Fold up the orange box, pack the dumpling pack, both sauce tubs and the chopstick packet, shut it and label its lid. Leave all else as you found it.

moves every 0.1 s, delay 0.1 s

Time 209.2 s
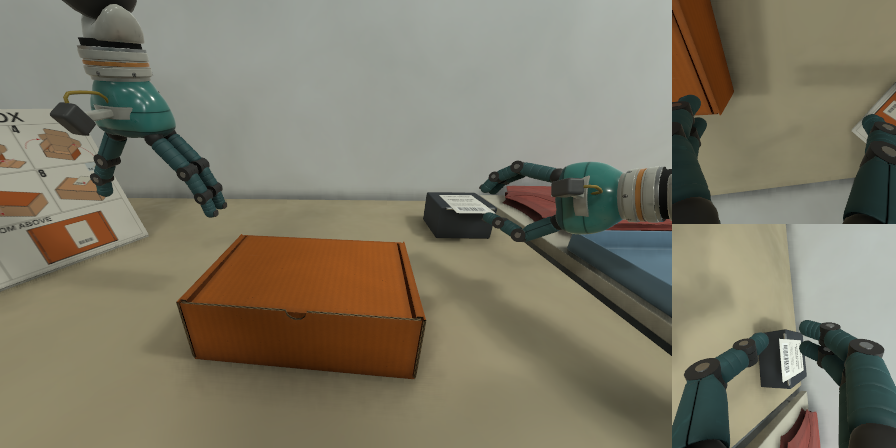C524 R565538352447533578505409542030t500476646i512523647m488523647e627508240 L439531340493599513402491517126t500585639i512416641m488416640e414432277 E500524

B489473518
B491478515
B493485510
B496492506
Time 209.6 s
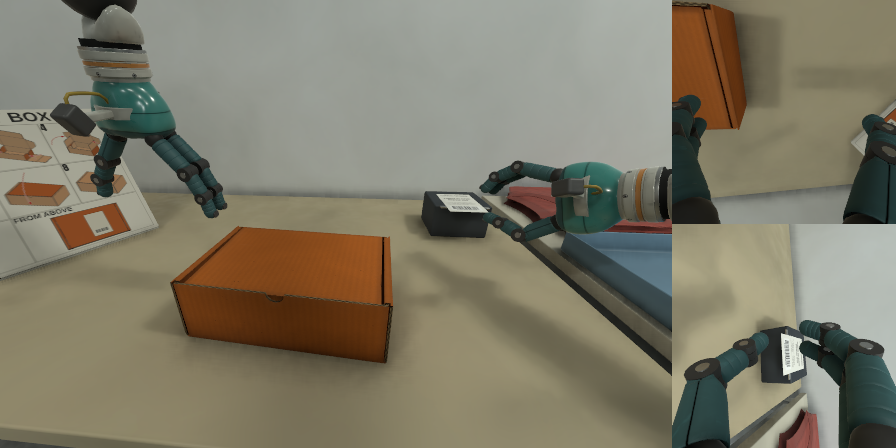C524 R565538352447533578505409542030t500476646i512523647m488523647e626508240 L439531340493599513402491517126t500585639i512416641m488416640e414432278 E500524

hold
hold
hold
hold
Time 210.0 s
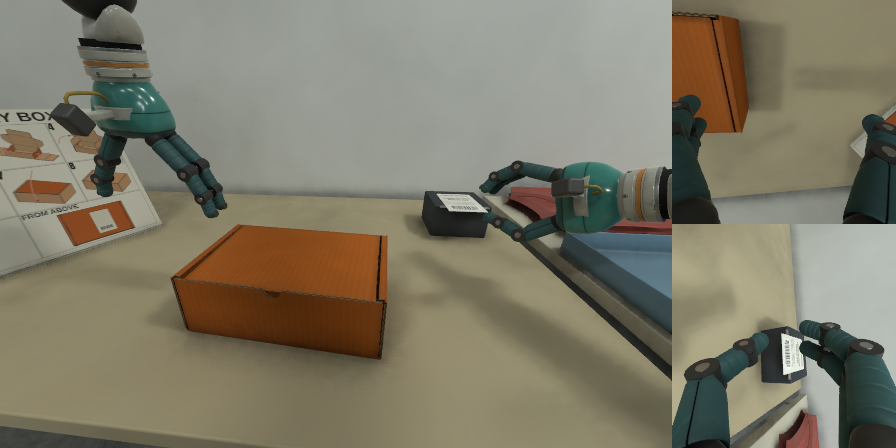C524 R565538352447533578505409542030t500476646i512523647m488523647e627508240 L439531340493599513402491517126t500585639i512416641m488416640e414432277 E500524

hold
hold
hold
R503508511 L501500499
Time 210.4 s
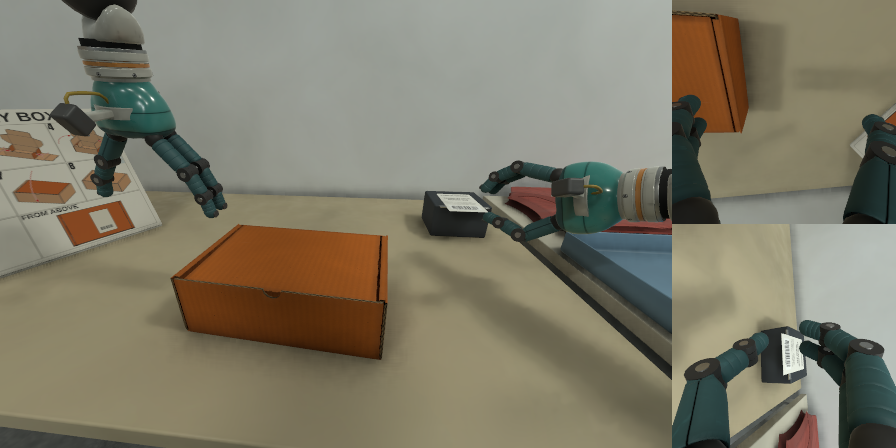C524 R565538352447533578505409542030t500476646i512523647m488523647e627508240 L439531340493599513402491517126t500585639i512416641m488416640e414432278 E500524

R506516522500499500500 L501500498500501500500e495502499
R507519527 L501500499
R506519524500499499500
R504510515
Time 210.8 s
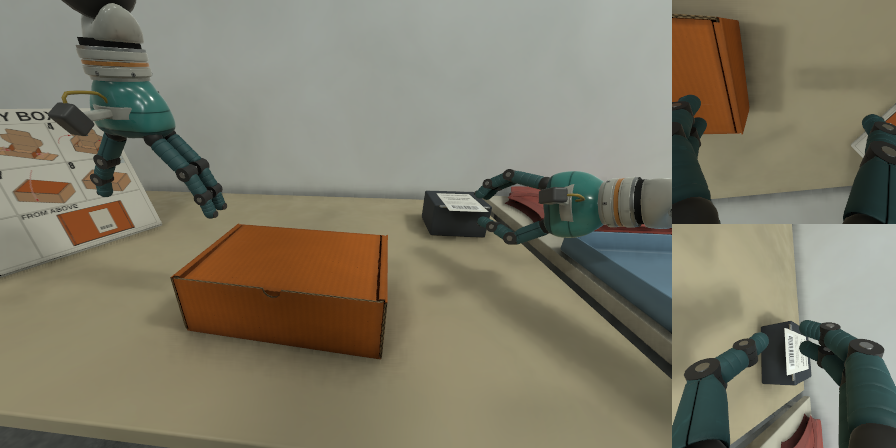C524 R567543360447533578505410542030t500476646i512523647m488523647e621513245 L439531340493599513402491518126t500585639i512416641m488416640e413432277 E500524

R502504505
L500500500
hold
hold
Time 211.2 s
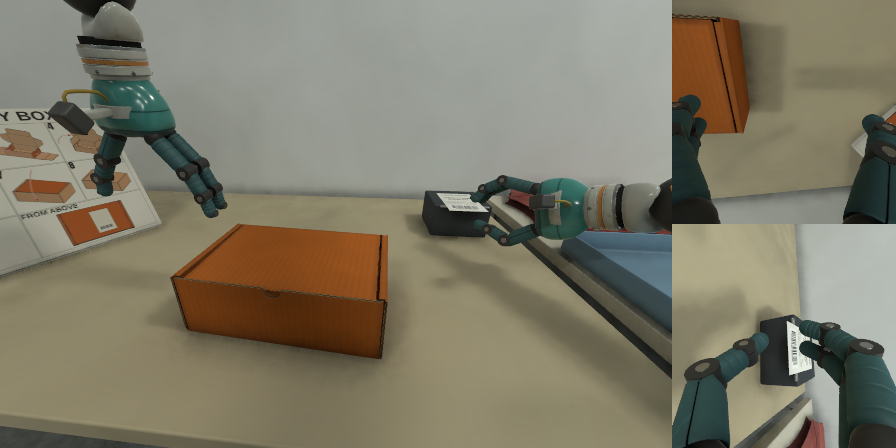C524 R568546364447534578504409542030t500476646i512523647m488523647e617516247 L439531340493599513402491518126t500585639i512416641m488416640e413432277 E500524

hold
hold
R501499500
hold
hold
